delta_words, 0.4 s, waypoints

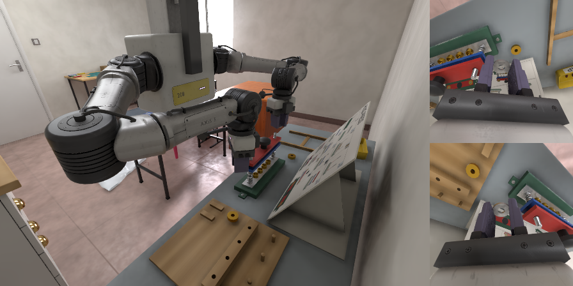R 58 324 481, 0 100 0, -11 0 99, 25. L 240 315 749, 0 100 1, 92 0 40, 27. Base. Camera 472, -2 47 88, 100 4 0

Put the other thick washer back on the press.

R right 36 up 30 away 56 ccw 16 close 24 L left 21 up 24 near 46 ccw 16 close 27 B500500500
